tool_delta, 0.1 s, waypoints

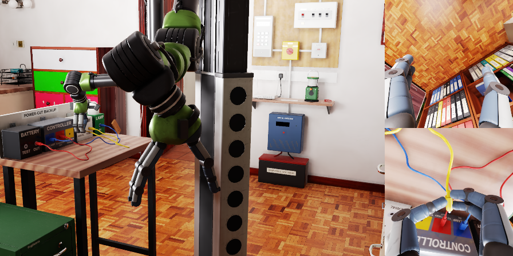R -473 385 1765, 0 100 1, -4 1 -100, 5, tips 0 -11 127, 12 10 130, -12 12 130. L -27 254 697, 0 100 0, 93 0 37, 126, tips 0 75 145, 12 -74 147, -12 -74 147. Base. Camera 1261, 0 20 98, 100 -1 0

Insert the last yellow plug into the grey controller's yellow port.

R466433528502501534495t500510493i500490494m500491495 L500501500500500500500 B500500500
